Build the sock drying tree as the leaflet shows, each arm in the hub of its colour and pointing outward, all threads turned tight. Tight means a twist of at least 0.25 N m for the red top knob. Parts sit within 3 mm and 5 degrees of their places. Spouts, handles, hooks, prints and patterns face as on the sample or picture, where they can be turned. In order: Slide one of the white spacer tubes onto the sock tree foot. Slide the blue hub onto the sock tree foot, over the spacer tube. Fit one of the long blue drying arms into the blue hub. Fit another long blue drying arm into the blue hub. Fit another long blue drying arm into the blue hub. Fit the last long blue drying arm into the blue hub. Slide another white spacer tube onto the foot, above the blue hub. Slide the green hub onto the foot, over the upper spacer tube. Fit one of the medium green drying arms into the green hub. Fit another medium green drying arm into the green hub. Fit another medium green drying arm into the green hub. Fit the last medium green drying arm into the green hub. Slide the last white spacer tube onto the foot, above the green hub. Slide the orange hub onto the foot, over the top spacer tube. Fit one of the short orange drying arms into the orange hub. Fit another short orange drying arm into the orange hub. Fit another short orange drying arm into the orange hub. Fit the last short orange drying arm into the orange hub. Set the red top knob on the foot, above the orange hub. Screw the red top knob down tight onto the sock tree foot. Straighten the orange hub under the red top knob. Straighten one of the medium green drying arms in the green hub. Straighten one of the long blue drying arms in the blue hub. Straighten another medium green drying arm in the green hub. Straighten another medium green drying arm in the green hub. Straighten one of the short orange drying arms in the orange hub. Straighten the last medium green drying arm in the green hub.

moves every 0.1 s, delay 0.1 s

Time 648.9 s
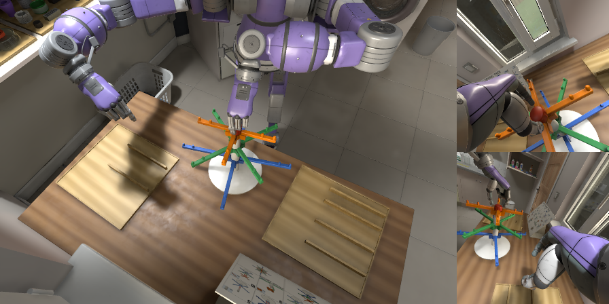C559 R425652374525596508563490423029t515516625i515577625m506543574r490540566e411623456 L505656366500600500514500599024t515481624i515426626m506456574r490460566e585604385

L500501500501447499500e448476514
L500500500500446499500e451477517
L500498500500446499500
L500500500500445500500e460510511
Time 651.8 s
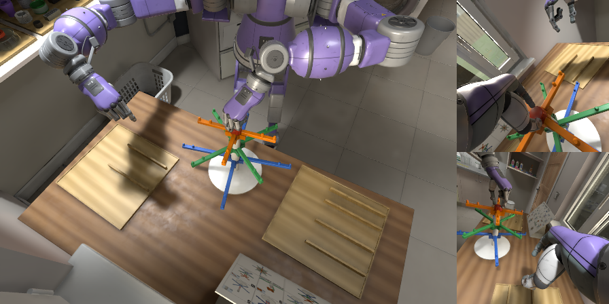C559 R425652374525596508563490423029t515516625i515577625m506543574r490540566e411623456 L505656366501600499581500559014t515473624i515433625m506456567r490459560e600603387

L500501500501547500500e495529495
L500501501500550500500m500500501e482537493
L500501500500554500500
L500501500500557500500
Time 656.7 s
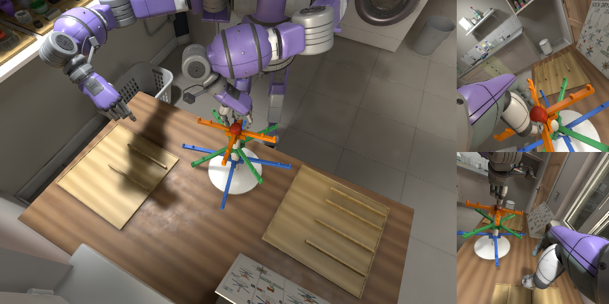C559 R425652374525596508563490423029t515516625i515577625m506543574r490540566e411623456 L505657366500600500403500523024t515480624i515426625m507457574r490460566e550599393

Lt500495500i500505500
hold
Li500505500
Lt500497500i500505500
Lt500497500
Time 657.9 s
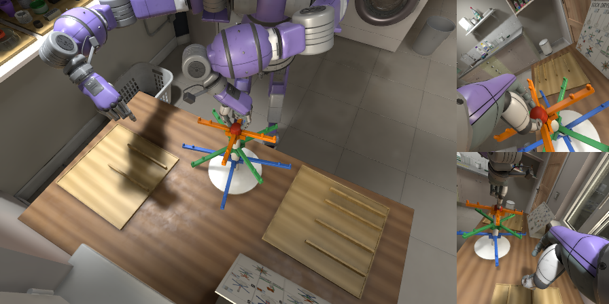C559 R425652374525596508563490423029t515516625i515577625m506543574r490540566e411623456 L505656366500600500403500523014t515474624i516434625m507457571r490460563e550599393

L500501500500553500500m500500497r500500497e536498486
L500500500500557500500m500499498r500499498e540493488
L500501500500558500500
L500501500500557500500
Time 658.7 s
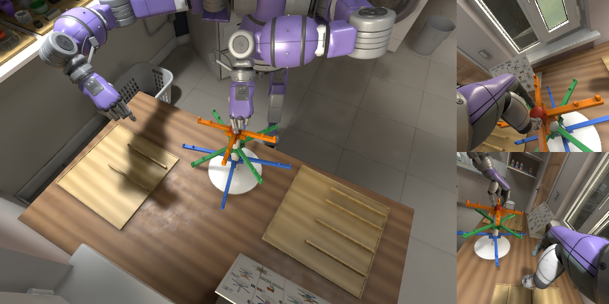C559 R425652374525596508563490423029t515516625i515577625m506543574r490540566e411623456 L505657365500600500512500599014t516473624i515433625m507456567r490459559e583597386

L500501500501555500500
L500501500501550500500
L500501500501548501500
L500501500501546501500
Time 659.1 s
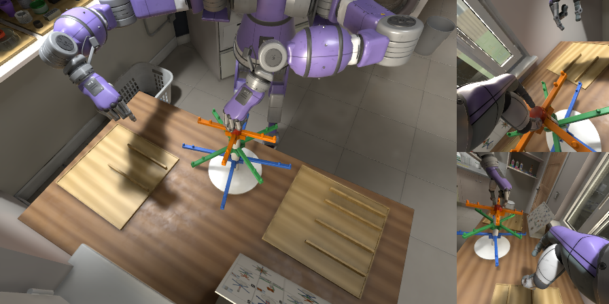C559 R425652374525596508563490423029t515516625i515577625m506543574r490540566e411623456 L505656366501600499578500563013t515473624i515433625m507456567r490459559e599603387

L500501500500547500500
L500501500500550500500e486539493
L500502500500552499500i501509498r500500501
L500502500500555500500
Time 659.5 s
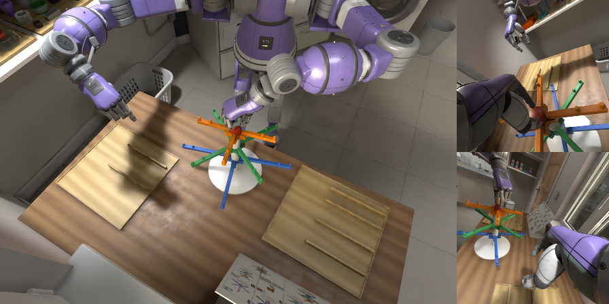C559 R425652374525596508563490423029t515516625i515577625m506543574r490540566e411623456 L505656366500600499600500501012t515472624i515434625m507456567r490459559e599614385

L500502500500556499500
L500502500500543500500
L500502500500521499500
hold
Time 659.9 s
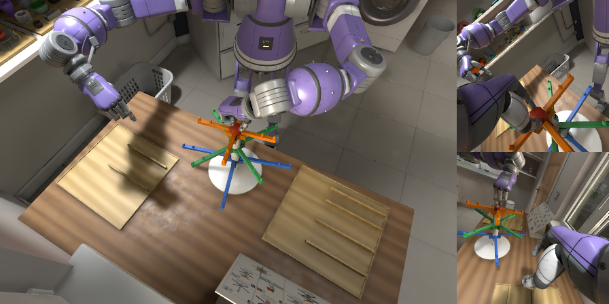C559 R425652374525597508563490423029t515516625i515577625m506543574r490540566e411623456 L505656366499600500576501436012t515473624i515436625m507456567r490459560e584621383

hold
L500500500500500500500
hold
hold
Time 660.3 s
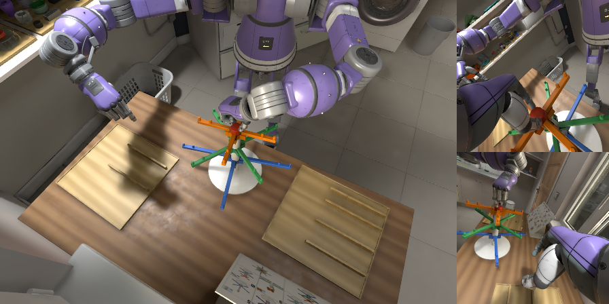C559 R425652374525596508563490423029t515516625i515577625m506543574r490540566e411623456 L505656366499600500573501432012t515473624i515436625m507456567r490459560e582621383

Lt501493499
hold
Lt501495498i501504499m500500501
Lt500500499i500498500m500501503r500500503
Lt500506500i500491501m500501504r500501505
Lt500508501i500490501r500501505
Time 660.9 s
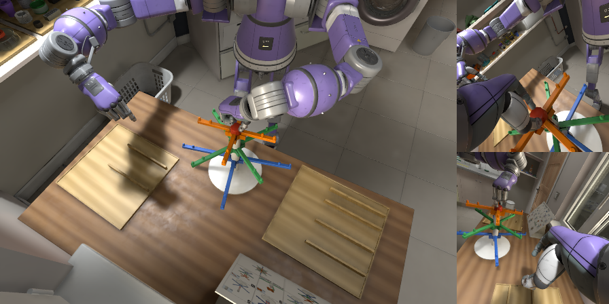C559 R425652374525596508563490423029t515516625i515577625m506543574r490540566e411623456 L505656366499600500573501432011t515473624i515437625m507456568r490459560e582621383

Lt500508501i500490501m499500502r500501504
Lt500504500i500495500m499500502r500500502
Li500499500m500500503
hold
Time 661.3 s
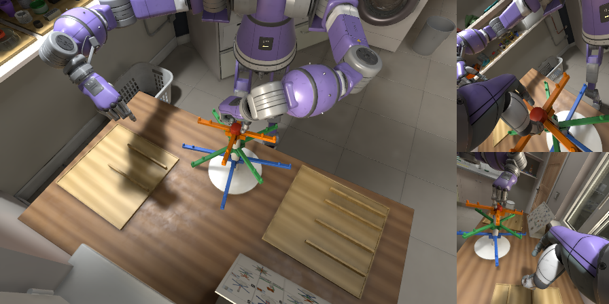C559 R425652374525596508563490423029t515516625i515577625m506543574r490540566e411623456 L505656366499600500573501432025t515481625i515426626m506457571r490460566e582621383

L500499500500496500500
L500499500500490499500
L501499499500477499500
L501499499500462499500
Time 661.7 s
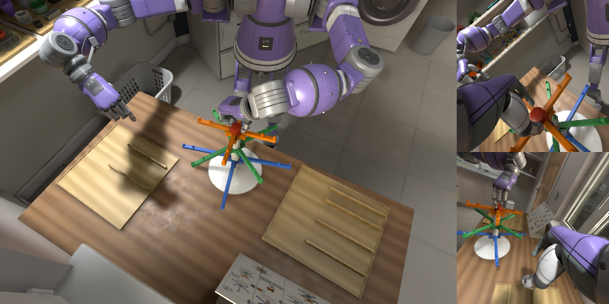C559 R425652374525596508563490423029t515516625i515577625m506543574r490540566e411623456 L505656366500600500577501437024t515481624i515426626m507457574r490460566e584621383

L501499500500451500500e542489503
L501499501500448501500
L500500501500448501500
L500500501500450501500
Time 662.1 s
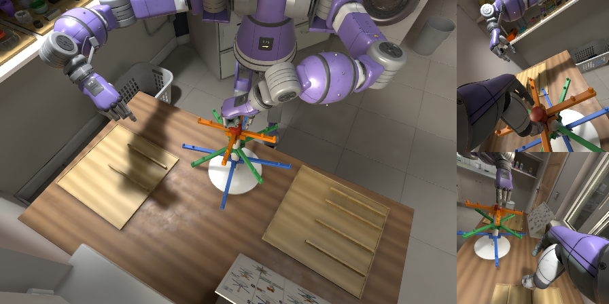C559 R425652374525596508563490423029t515516625i515577625m506543574r490540566e411623456 L505656365501600500600499493024t515481624i515426626m507457574r490460566e598617385

L500500500500451500500
L500500500501450500500e491486500
L499500500500446501500
L499500499500445501500
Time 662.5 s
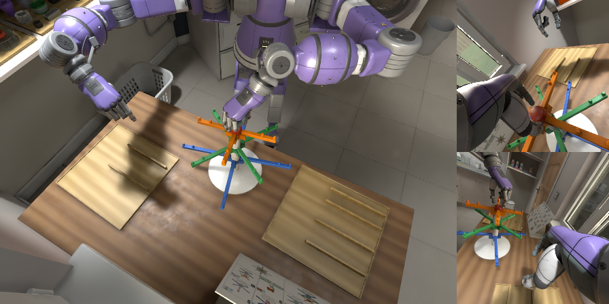C559 R425652374525596508563490423029t515516625i515577625m506543574r490540566e411623456 L506656366501600500580499559024t515481624i515426626m507457574r490460566e600609386

L499500499500445500500
L500500499500446499500e453488500
L500500500500445499500
L500500500500446499500e450485507
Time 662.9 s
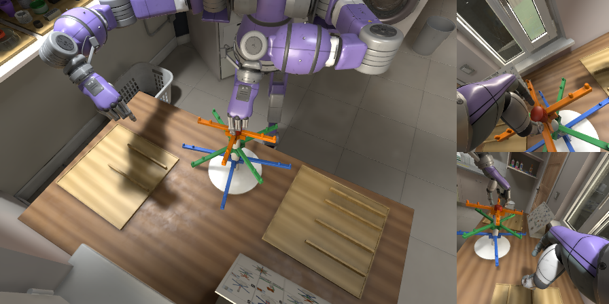C559 R425652374525596508563490423029t515516625i515577625m506543574r490540566e411623456 L505656366500600500517500599024t515481624i515426626m507457574r490460566e586605384

L500501501501445499500e448472514
L500499500500445499500e451477516
L500499500499445500500
L500500500500446500500
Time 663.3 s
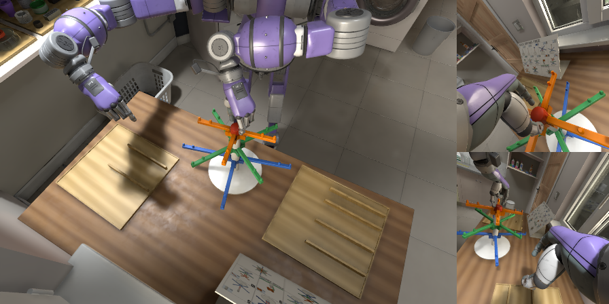C559 R425652374525596508563490423029t515516625i515577625m506543574r490540566e411623456 L505656365500600500444500583024t515481624i515426626m507457574r490460566e566597388

L501502500500450500500e466507511
L500503500500464499500e474497512
L500502500500478500500
L500502500500491500500
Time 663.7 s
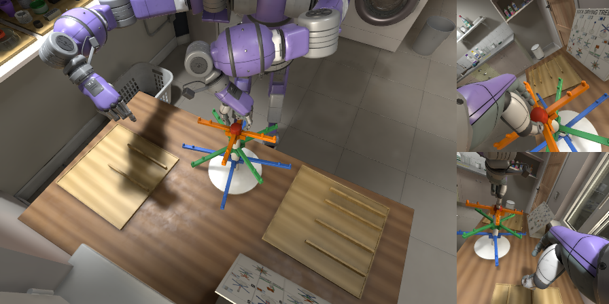C559 R425652374525596508563490423029t515516625i515577625m506543574r490540566e411623456 L505657365500600500404500526024t515481624i515426626m507457574r490460566e551600392

hold
hold
hold
Lt500496500i500505500
L500500501t500495500i500506500
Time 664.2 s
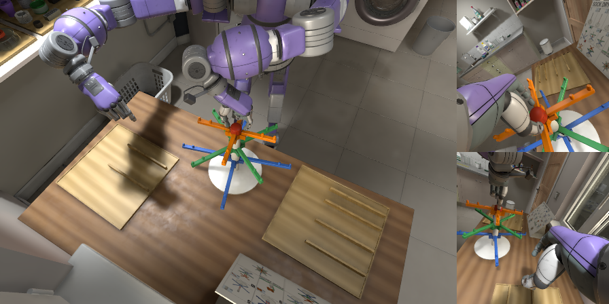C559 R425652374525596508563490423029t515516625i515577625m506543574r490540566e411623456 L506657365500600500402500522024t515481624i515426626m507457574r490460566e551600392

Lt500495500i500506500
L500500500500504500500t500496500i500505500
L500500500500522500500t500501500i500502500
L500500500500543500500t500496499i500505498r500500499e527497489
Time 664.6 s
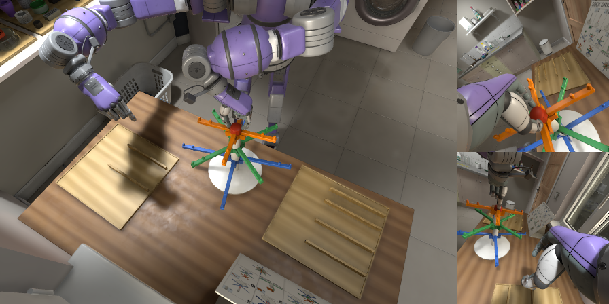C559 R425652374525596508563490423029t515516625i515577625m506543574r490540566e411623456 L506657366500600500403500524017t515476624i515432626m507457574r490460566e551600392

L500499500500555500500t500492498i501509497m500500497r500500497
L499500499500557501500t500489498i501512497
L499500500500557500500m500500497r500500497e544487492
L499500501500557500500t500494499i501507499m500500497r500500497e549497491
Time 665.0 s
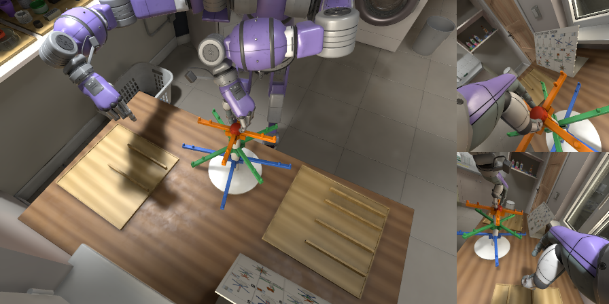C559 R425652374525596508563490423029t515516625i515577625m506543574r490540566e411623456 L506657365500600500440500580014t515475624i515434625m507457572r490460564e564597388

L499500501500557500500t500495499m500500497r500500497
L500500501501558500500m500500497r500500497
L500500501501559500500m500499498r500499498e551509498
L500501501500554500500
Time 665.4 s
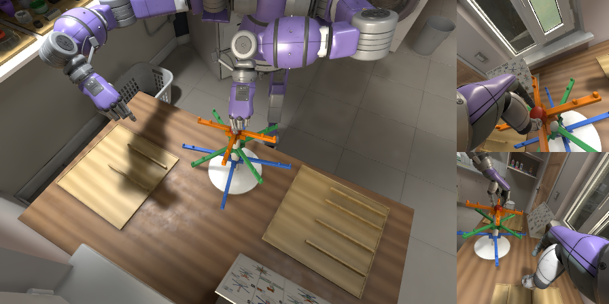C559 R425652374525596508563490423029t515516625i515577625m506543574r490540566e411623456 L505657365500600500527500596014t515474624i515433626m507457568r490460560e590599386

L499500501500541500500t500496499
L500501501500527501500
L500501501501518500500
L500501501501516500500t501495499i502509498
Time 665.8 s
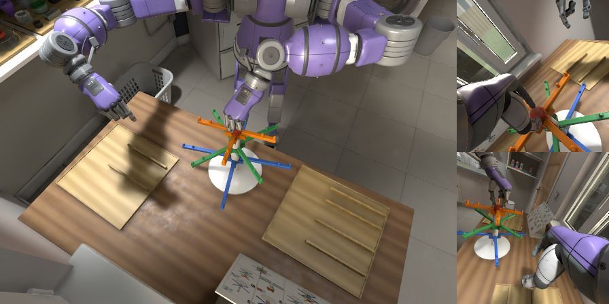C559 R425652374525596508563490423029t515516625i515577625m506543574r490540566e411623456 L505657365500600499570501572014t515473624i515433626m507456567r490459559e598602386

L500501501501515500500
L500501501501516500500e504504500
L500501501500518500500i501509498
L500501501500526499500
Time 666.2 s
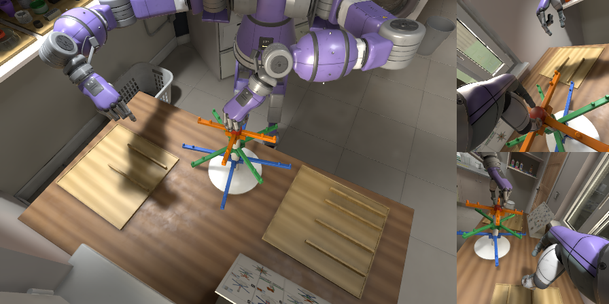C559 R425652374525596508563490423029t515516625i515577625m506543574r490540566e411623456 L505657365500600500584500554013t515473624i515433626m507456567r490459559e601604387

L500501501501537499500
L500501501501546499500e490535494
L500501501500551500500e478543493
L500502501500555500500i501509498
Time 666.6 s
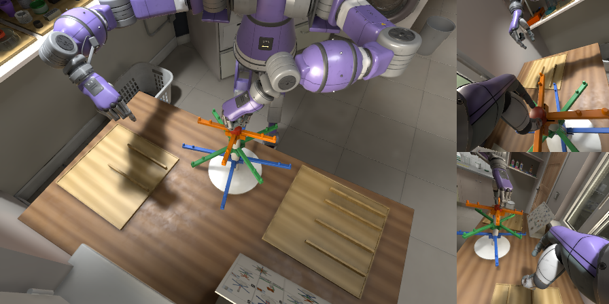C559 R425652374525596508563490423029t515516625i515577625m506543574r490540566e411623456 L505656365501600500600499510013t515473624i515434626m507456567r490459559e600612385

L500502501500557500500
L500502501501549499500
L500502501501530499500t500494499
hold
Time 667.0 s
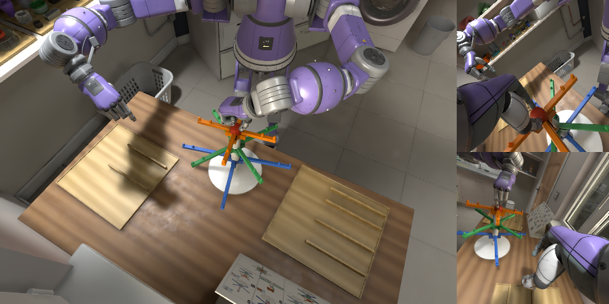C559 R425652374525597508563490423029t515516625i515577625m506543574r490540566e411623456 L505657366499600500579501439013t516473624i515436625m507456567r490459559e585621383

hold
L501502500
L500500500500500500500
hold
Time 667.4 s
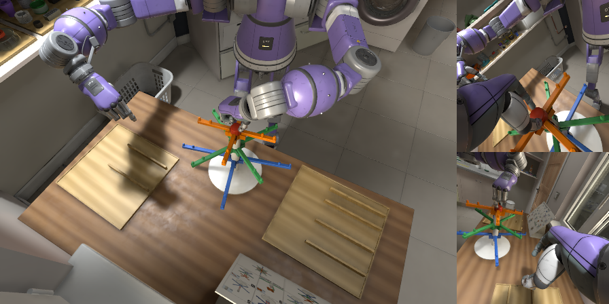C559 R425652374525596508563490423029t515516625i515577625m506543574r490540566e411623456 L505656366499600500573501432012t515473624i515436625m507456567r490459559e582621383

hold
Lt500492498i501506498
L500500500500500500500t500491498i501507498m500500499r500499499
Lt500490498i501508498m500500498
Lt501489498i502509498m500500497r500499498
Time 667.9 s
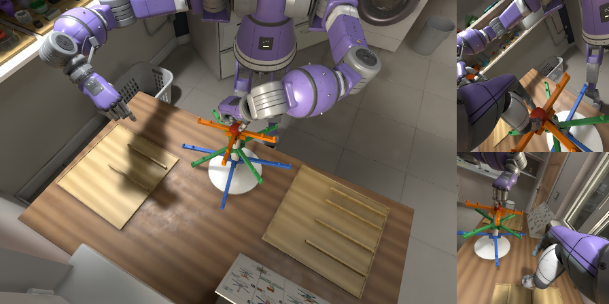C559 R425652374525596508563490423029t515516625i515577625m506543574r490540566e411623456 L505656366499600500573501432009t515472624i516439625m507456566r490458559e582621383

Lr499499498
Li502509498
Lt500495498i500504498m500500501r500500501
Lt500503500i499495500m499501505r500501505
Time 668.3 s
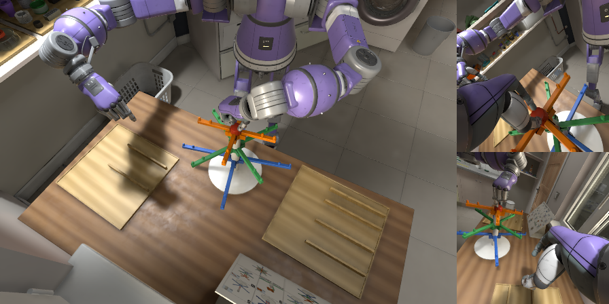C559 R425652374525596508563490423029t515516625i515577625m506543574r490540566e411623456 L505656366499600500573501432008t515470624i516440625m507456564r489457557e582621383

Lt500509500i499488500m499501509r501503507
Lt500510501i499486501r500502507
Lt500510501m500500505r500501505
Lt500504500i500496500
